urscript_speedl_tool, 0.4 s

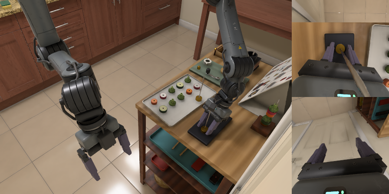R -89 527 287, 23 94 -24, 72 0 69, 94. L 247 724 547, -35 91 -23, -55 0 83, 39. Base. Camera 760, 0 71 71, 100 0 0

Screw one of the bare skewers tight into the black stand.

speedl(in_tool([0.000, 0.000, 0.000, 0.00, 0.00, 0.00]), a=5) # right
rq_move(0) # right
speedl(in_tool([0.002, 0.000, 0.001, 0.16, 0.00, -0.35]), a=5) # left
rq_move(137) # left
set_base([0.000, 0.000, 0.000])
